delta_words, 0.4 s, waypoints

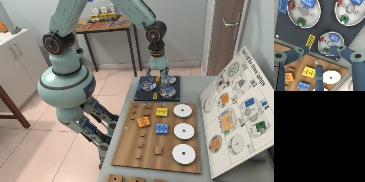R 41 523 729, 0 100 0, 96 1 -28, 47, tips 0 -33 147, 27 16 146, -27 16 146. Base. Camera 617, -9 61 79, 99 14 0

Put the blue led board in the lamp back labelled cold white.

R left 19 near 157 cw 29 open 5t500498500i502501500m497501500 B500500500
